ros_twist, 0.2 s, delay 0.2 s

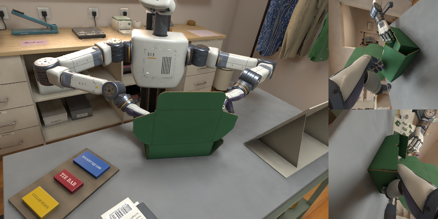R 565 -82 26, 71 8 -70, -4 100 7, 3, tips 6 40 122, 21 57 124, 4 59 124, -12 60 121, -27 62 109. L 560 200 107, 69 -15 -71, -5 97 -25, 49, tips 15 -15 124, 21 -78 126, 4 -79 125, -12 -80 122, -27 -82 109. Base. Camera 1174 -130 562, -83 15 -54, 11 99 10

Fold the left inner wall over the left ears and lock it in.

right_twist: {linear: {x: 0.000, y: 0.000, z: 0.000}, angular: {x: 0.00, y: 0.00, z: 0.00}}
right_gripper: {position: 0.000}
right_thumb: {thumb_x: 0.000, thumb_y: 0.000, thumb_z: 0.000}
right_index: {index_x: 0.000, index_y: 0.000, index_z: 0.000}
right_middle: {middle_x: 0.000, middle_y: 0.000, middle_z: 0.000}
right_ring: {ring_x: 0.000, ring_y: 0.000, ring_z: 0.000}
right_little: {little_x: 0.000, little_y: 0.000, little_z: 0.000}
left_twist: {linear: {x: 0.006, y: -0.091, z: -0.040}, angular: {x: 0.00, y: 0.00, z: 0.00}}
left_gripper: {position: 0.050}
left_thumb: {thumb_x: 0.000, thumb_y: 0.000, thumb_z: 0.000}
left_index: {index_x: 0.000, index_y: 0.000, index_z: 0.000}
left_middle: {middle_x: 0.000, middle_y: 0.000, middle_z: 0.000}
left_ring: {ring_x: 0.000, ring_y: 0.000, ring_z: 0.000}
left_little: {little_x: 0.000, little_y: 0.000, little_z: 0.000}
cmd_vel: {linear: {x: 0.000, y: 0.000}, angular: {z: 0.00}}
